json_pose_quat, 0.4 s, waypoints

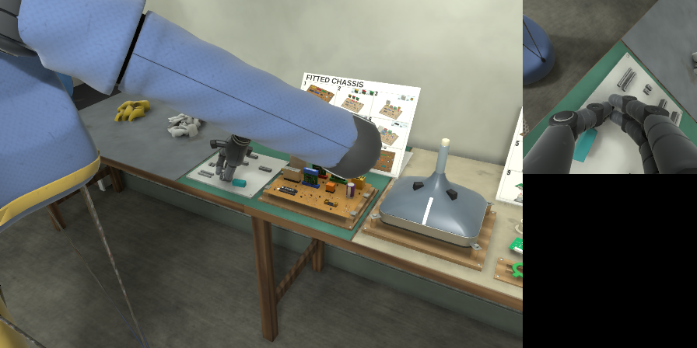R 645 87 802, -3 53 -85, 67 64 38, 0, tips 0 -8 175, 15 7 177, -15 10 178. Base. Camera -98 -829 1520, 60 60 -53, 67 -74 -6
{"arm": {"position": [0.645, 0.087, 0.802], "rotation": [0.112, -0.341, -0.899, -0.252], "gripper": 0.000, "thumb": [0.000, -0.008, 0.175], "index": [0.015, 0.007, 0.177], "middle": [-0.015, 0.010, 0.178]}, "base": [0.000, 0.000, 0.000]}

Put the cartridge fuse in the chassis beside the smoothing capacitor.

{"arm": {"position": [0.644, 0.088, 0.806], "rotation": [0.113, -0.340, -0.899, -0.252], "thumb": [0.000, -0.006, 0.175], "index": [0.015, 0.006, 0.177], "middle": [-0.015, 0.005, 0.177]}}
